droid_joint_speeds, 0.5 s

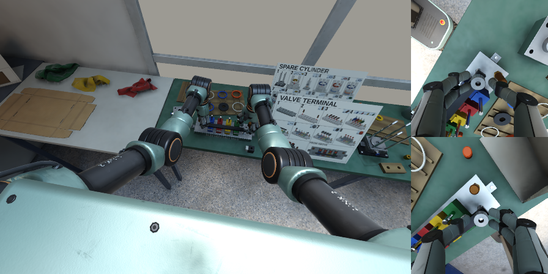R joints 42 -13 43 -9 -86 137, 613 -111 91, 0 0 -100, -61 -80 0, 32, tips 0 -25 145, 12 24 147, -12 24 147. L joints 42 -13 43 -10 -86 -136, 613 113 91, 0 0 -100, 83 56 0, 32, tips 0 25 145, 12 -24 147, -12 -24 147. Torso joints 893. Base. Camera 122 11 788, 50 8 -86, 17 -99 0

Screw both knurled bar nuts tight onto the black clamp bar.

[-0.02, 0.00, 0.04, -0.01, -0.02, -2.12, 0.75, 0.000, 0.000, 0.000, 0.000, 0.000, 0.000, 0.000, 0.000, 0.000, -0.03, 0.00, 0.06, 0.00, -0.02, 2.11, 0.75, 0.000, 0.000, 0.000, 0.000, 0.000, 0.000, 0.000, 0.000, 0.000, 0.000, 0.000, 0.000, 0.000]
